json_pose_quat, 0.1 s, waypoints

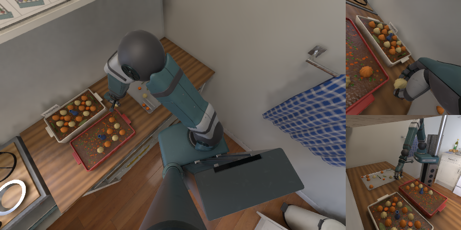R 420 431 115, 0 2 -100, 68 73 1, 29, tips 15 23 124, 22 66 125, 4 68 125. Base. Camera -6 159 790, 35 -9 -93, -25 -97 0
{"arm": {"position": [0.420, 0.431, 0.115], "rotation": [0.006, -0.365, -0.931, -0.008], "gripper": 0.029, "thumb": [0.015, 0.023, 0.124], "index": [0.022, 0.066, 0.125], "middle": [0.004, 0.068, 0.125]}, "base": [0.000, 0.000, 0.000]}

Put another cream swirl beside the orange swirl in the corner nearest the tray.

{"arm": {"position": [0.365, 0.493, 0.114], "rotation": [0.006, -0.299, -0.954, -0.008], "gripper": 0.015, "thumb": [0.017, 0.040, 0.120], "index": [0.020, 0.057, 0.122], "middle": [0.005, 0.062, 0.124]}, "base": [0.000, 0.000, 0.001]}
